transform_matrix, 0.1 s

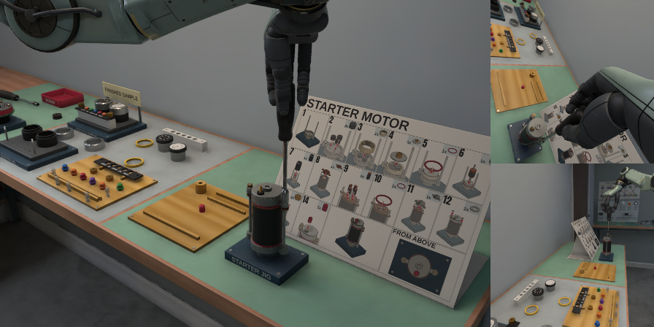R 732 79 331, 0 0 -100, -11 99 0, 25, tips 17 41 149, 28 82 150, 5 90 150, -16 63 143. Base. Camera 764 -689 580, -10 90 -42, 99 11 -1
matrix: -0.993 -0.115 -0.004 0.732 -0.115 0.993 0.001 0.079 0.004 0.002 -1.000 0.331; gripper: 0.025; thumb: 0.017 0.041 0.149; index: 0.028 0.082 0.150; middle: 0.005 0.090 0.150; ring: -0.016 0.063 0.143
base: 0.000 0.000 0.000

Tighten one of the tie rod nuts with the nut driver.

matrix: -0.994 -0.113 -0.004 0.732 -0.113 0.994 0.001 0.079 0.004 0.001 -1.000 0.331; gripper: 0.006; thumb: 0.017 0.048 0.148; index: 0.028 0.079 0.150; middle: 0.005 0.086 0.150
